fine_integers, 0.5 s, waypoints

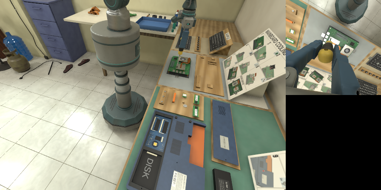R 453 -148 1015, -1 -1 -100, -5 100 -1, 32. Base. Camera 352 -940 1360, -11 69 -72, 99 17 2
45285,-14842,101518,712,-31338,153,3221,0,0,0

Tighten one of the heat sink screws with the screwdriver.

46798,-15127,101488,-15746,-27148,-67,2208,91,-5,-1
